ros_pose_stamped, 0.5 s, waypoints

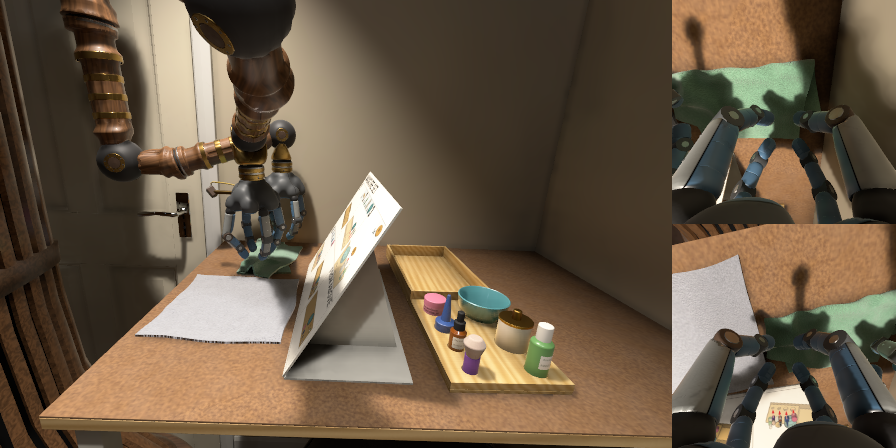R 446 112 64, 4 4 -100, 90 42 5, 44, tips 0 -32 179, 32 0 179, 0 32 179, -32 0 179. L 514 271 63, 2 -1 -100, -54 84 -2, 44, tips 0 32 179, 32 0 179, 0 -32 179, -31 0 179. Base. Camera 505 -675 349, 17 95 -27, 99 -17 4
right_pose: {position: {x: 0.4460, y: 0.1120, z: 0.0641}, orientation: {x: 0.537, y: 0.843, z: 0.025, w: 0.007}}
right_gripper: {position: 0.0444}
right_thumb: {thumb_x: 0.0000, thumb_y: -0.0319, thumb_z: 0.1788}
right_index: {index_x: 0.0320, index_y: 0.0001, index_z: 0.1791}
right_middle: {middle_x: 0.0001, middle_y: 0.0321, middle_z: 0.1792}
right_ring: {ring_x: -0.0320, ring_y: -0.0001, ring_z: 0.1787}
left_pose: {position: {x: 0.5137, y: 0.2710, z: 0.0628}, orientation: {x: -0.280, y: 0.960, z: -0.007, w: 0.008}}
left_gripper: {position: 0.0437}
left_thumb: {thumb_x: 0.0000, thumb_y: 0.0317, thumb_z: 0.1788}
left_index: {index_x: 0.0324, index_y: -0.0004, index_z: 0.1794}
left_middle: {middle_x: 0.0002, middle_y: -0.0316, middle_z: 0.1787}
left_ring: {ring_x: -0.0314, ring_y: -0.0003, ring_z: 0.1786}
base: {forward: 0.0000, left: 0.0000, turn_left: 0.000}

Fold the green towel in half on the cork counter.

right_pose: {position: {x: 0.4614, y: 0.1050, z: 0.0235}, orientation: {x: 0.561, y: 0.827, z: 0.030, w: -0.007}}
right_thumb: {thumb_x: 0.0000, thumb_y: -0.0319, thumb_z: 0.1787}
right_index: {index_x: 0.0322, index_y: 0.0001, index_z: 0.1791}
right_middle: {middle_x: 0.0000, middle_y: 0.0322, middle_z: 0.1792}
right_ring: {ring_x: -0.0321, ring_y: -0.0001, ring_z: 0.1786}
left_pose: {position: {x: 0.5409, y: 0.2656, z: 0.0227}, orientation: {x: -0.273, y: 0.962, z: 0.000, w: 0.000}}
left_index: {index_x: 0.0321, index_y: -0.0004, index_z: 0.1793}
left_middle: {middle_x: 0.0002, middle_y: -0.0317, middle_z: 0.1787}
left_ring: {ring_x: -0.0315, ring_y: -0.0003, ring_z: 0.1786}
base: {forward: -0.0002, left: 0.0000, turn_left: 0.000}
